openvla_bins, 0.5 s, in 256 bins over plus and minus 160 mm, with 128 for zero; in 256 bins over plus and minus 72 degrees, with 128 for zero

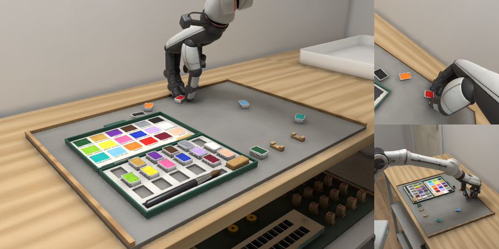R -8 -84 945, 0 90 43, -63 -33 70, 15, tips 21 47 177, 34 83 179, 9 82 178, -14 57 93, -30 55 85. Base. Camera 339, -1 -91 -41

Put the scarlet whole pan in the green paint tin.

128 120 125 128 128 128 0 129 133 127 128 126 128 128 127 127 128 128 122 129 128 124 128 128 128
